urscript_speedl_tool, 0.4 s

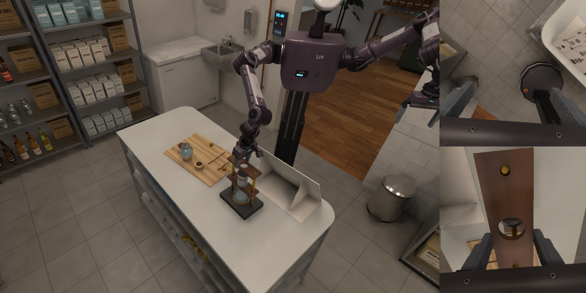R 104 804 834, -9 99 11, -78 0 -63, 57. L 769 553 804, 0 100 0, -97 0 23, 110. Base. Camera 1087, 0 65 76, 100 0 0

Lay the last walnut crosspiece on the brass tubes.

speedl(in_tool([0.004, 0.003, 0.008, 0.00, 0.00, 0.00]), a=5) # right
rq_move(146) # right
speedl(in_tool([0.000, -0.001, 0.000, 0.00, 0.00, 0.00]), a=5) # left
rq_move(0) # left
set_base([0.000, 0.000, 0.000])
